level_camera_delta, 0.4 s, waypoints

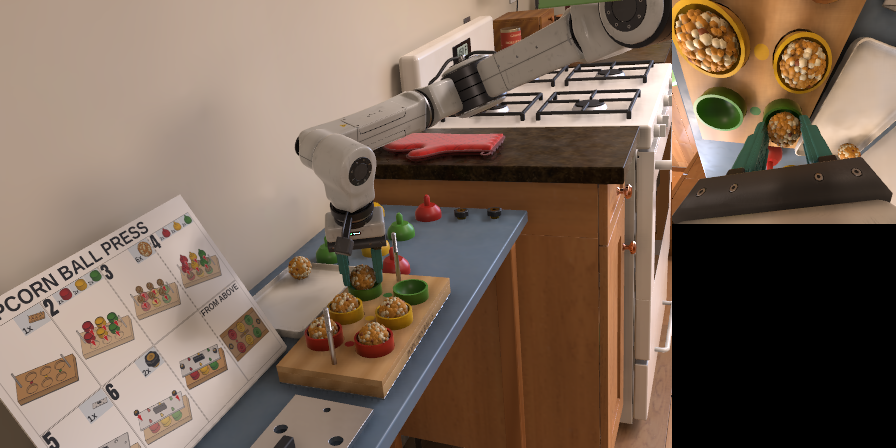R -28 527 1110, 0 97 26, -100 0 3, 45. Base. Camera 598, -5 36 93, 99 14 0

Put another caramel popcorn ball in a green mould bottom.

R501504500500500500511
